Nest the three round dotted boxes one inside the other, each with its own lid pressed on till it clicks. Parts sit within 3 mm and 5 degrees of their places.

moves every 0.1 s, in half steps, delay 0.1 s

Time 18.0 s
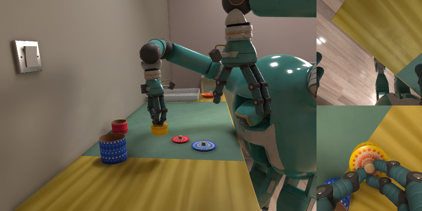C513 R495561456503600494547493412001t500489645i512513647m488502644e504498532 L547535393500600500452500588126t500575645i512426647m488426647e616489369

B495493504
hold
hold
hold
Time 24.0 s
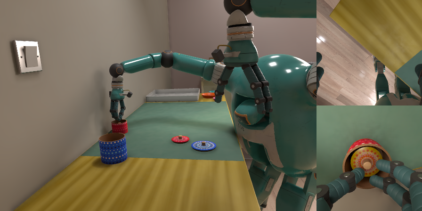C513 R445578540496600492464491407011t500485645i512517647m488509644e510511583 L548535395500600500452500587126t500575645i512426647m488426647e619489373

R583490453501500497500t500499501m500505502
R587500449
R589504448
R587504449
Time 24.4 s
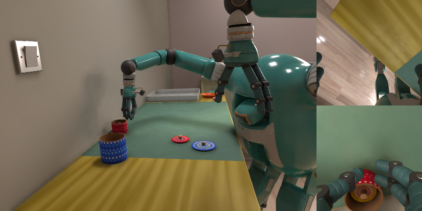C513 R460576532497600493464492407014t500484645i512516647m488514646e514508588 L548535395500600500452500587126t500575645i512426647m488426647e619489373

R587506449
R587508449501500497500
R589510448e497486486
R587510449e493488481
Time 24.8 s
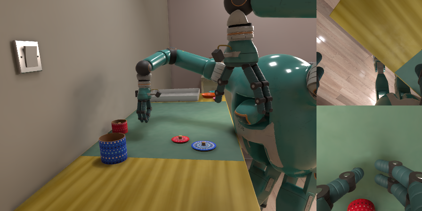C513 R481577519497600494463493407015t500484646i512516647m488515647e515507589 L548535395500600500452500588126t500575645i512426647m488426647e619489373

R589512448502500499500e486492475
R587514449e482488464
R587516449
R581518454
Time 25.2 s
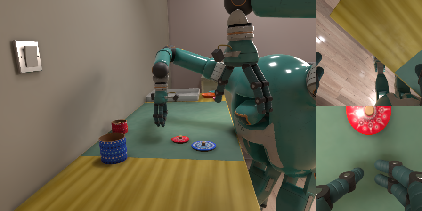C513 R501580508497600495463494407015t500484646i512516647m488515647e513504584 L548535395500600500452500587126t500575645i512426647m488426647e619489373

R571520457501500497500
R552522469
R533520481
R516512492
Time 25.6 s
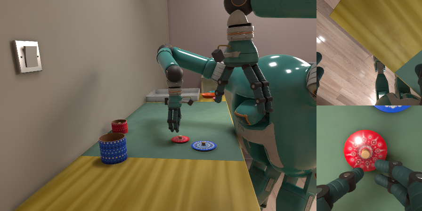C513 R514584500498600496463495407015t500484646i512516647m488515647e508503574 L548535395500600500452500587126t500575645i512426647m488426647e619489373

hold
hold
R500504500t500498500i500502500m500502500
R503510501
R503516503m500502500
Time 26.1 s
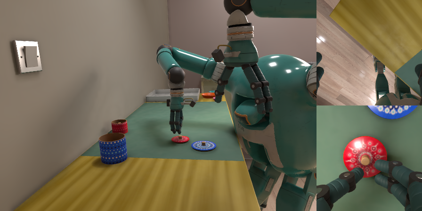C513 R515585499498600495463495407015t500483646i512516647m488515647e507503572 L548535395500600500452500588126t500575645i512426647m488426647e619489373

R503520503
R501520502
R500520500
R499516498
